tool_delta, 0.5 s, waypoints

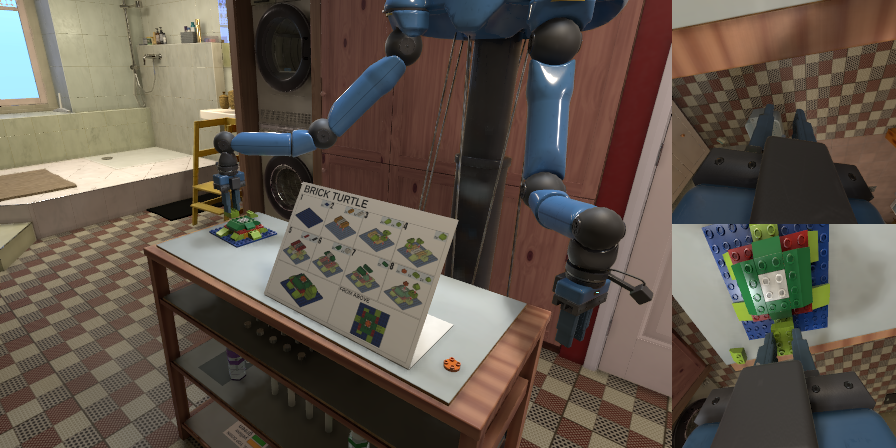R -358 466 1349, 1 100 1, -72 1 -70, 25. L 456 489 667, -1 100 0, 86 1 51, 29. Base. Camera 554, 0 36 93, 100 0 0

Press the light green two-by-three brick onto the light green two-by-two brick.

R502501520500500499489 L500500500 B500501500
